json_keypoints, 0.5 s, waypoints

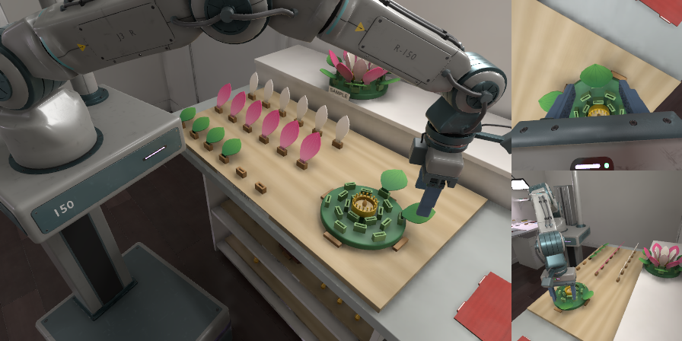R 653 358 110, 0 0 -100, 32 -95 0, 65. Base. Camera 689 -186 549, -48 61 -63, 79 61 -2
{"arm": {"points": [653.1, 357.6, 230.1, 639.1, 398.1, 110.2, 666.4, 317.6, 110.0]}, "base": [0.0, 0.0, 0.000]}

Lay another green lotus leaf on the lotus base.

{"arm": {"points": [553.4, 354.4, 247.1, 528.8, 388.8, 127.1, 574.3, 317.1, 127.2]}, "base": [0.2, 0.0, 0.000]}
